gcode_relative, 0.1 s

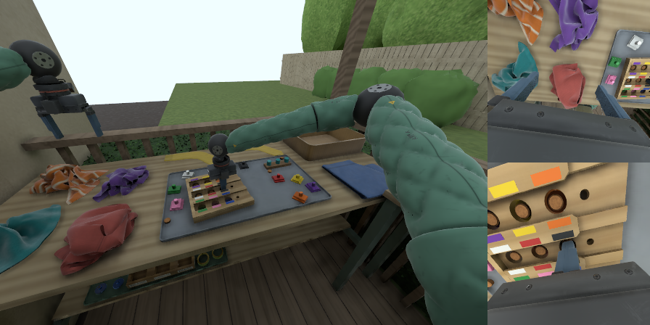R 710 -12 836, 0 0 -100, 24 -97 0, 0. L 739 451 1107, 0 0 -100, 0 -100 0, 110. Camera 146 -12 1315, 84 -14 -53, -16 -99 0

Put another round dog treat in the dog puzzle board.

T1 G91 G1 X-0.5 Y0.7 Z3.1 A0.0 B0.0 C0.0 S34.0
